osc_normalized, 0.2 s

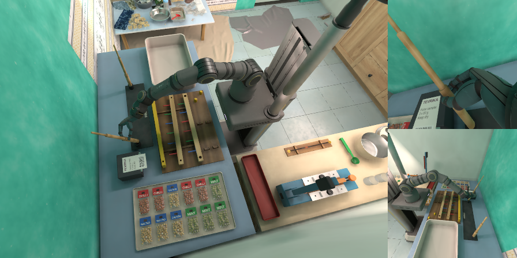R 701 147 148, 15 88 -44, 93 -28 -24, 15, tips 14 24 104, 19 51 106, 4 52 105. Base. Camera 492 569 1001, -13 -42 -90, -97 23 3

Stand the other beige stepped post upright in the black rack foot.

[0.003, -0.003, -0.024, -0.015, -0.004, -0.001, 1.00, 0.000, 0.000, 0.000, 0.000, 0.000, 0.000, 0.000, 0.000, 0.000, 0.000, 0.000, 0.000]
